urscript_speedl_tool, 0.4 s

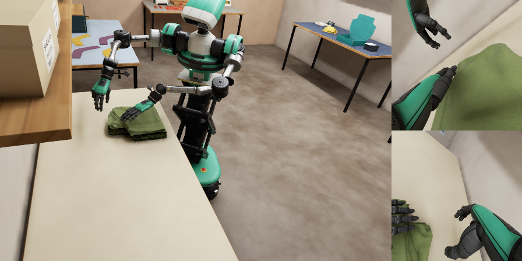R -420 766 1312, -10 99 2, -20 0 -98, 72, tips 15 3 124, 24 90 126, 6 90 126, -10 40 66, -21 39 60. L -247 880 1362, -13 98 -16, 82 19 54, 29, tips 56 -104 74, 27 -143 97, 4 -153 102, -18 -144 97, -40 -123 85. Base. Camera 1748, 5 56 83, 100 -9 0

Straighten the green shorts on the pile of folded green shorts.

speedl(in_tool([0.000, 0.000, 0.000, 0.00, 0.00, 0.00]), a=5) # right
rq_move(63) # right
set_thumb([0.000, 0.000, 0.000]) # right
set_index([0.000, 0.000, 0.000]) # right
set_middle([0.000, 0.000, 0.000]) # right
set_ring([0.000, 0.000, 0.000]) # right
set_little([0.000, 0.000, 0.000]) # right
speedl(in_tool([-0.087, 0.131, -0.022, 0.06, 0.09, 0.16]), a=5) # left
rq_move(178) # left
set_thumb([0.000, 0.000, 0.000]) # left
set_index([0.000, 0.000, 0.000]) # left
set_middle([0.000, 0.000, 0.000]) # left
set_ring([0.000, 0.000, 0.000]) # left
set_little([0.000, 0.000, 0.000]) # left
set_base([0.000, 0.000, 0.000])
